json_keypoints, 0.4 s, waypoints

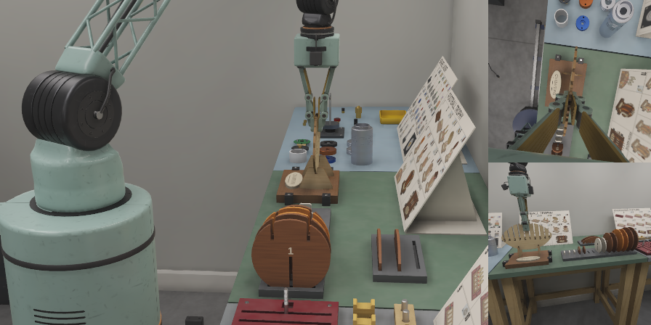R 722 -432 179, 0 1 -100, -1 -100 -1, 5. Base. Camera -1321 -517 700, 95 13 -29, 13 -99 -3
{"arm": {"points": [722.1, -433.5, 299.4, 721.7, -419.6, 179.6, 721.4, -444.8, 179.3]}, "base": [0.0, 0.0, 0.000]}

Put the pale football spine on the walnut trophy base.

{"arm": {"points": [721.9, -433.5, 278.5, 721.7, -422.3, 158.6, 721.4, -442.3, 158.4]}}
